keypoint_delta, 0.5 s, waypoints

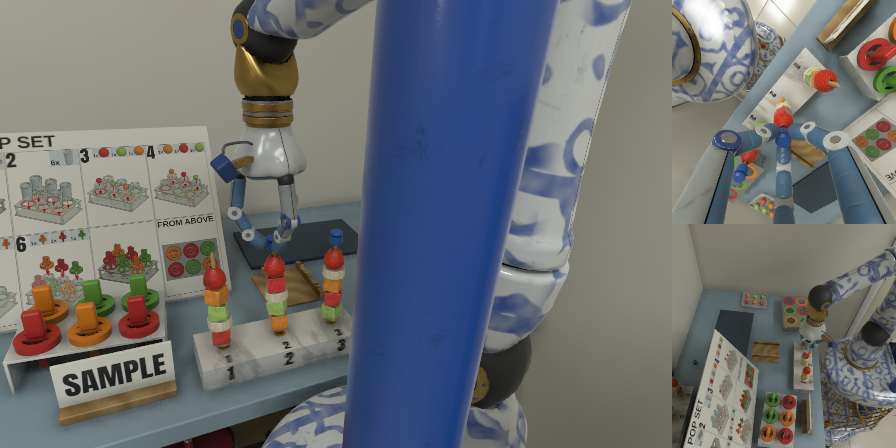R -70 255 534, 3 100 -3, -58 5 81, 14, tips 0 -15 146, 12 7 146, -14 8 146. Base. Camera 438, 2 40 92, 100 -5 0

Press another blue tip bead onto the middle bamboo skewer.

R505502503505499502521500480t500504498i496496498m504497498
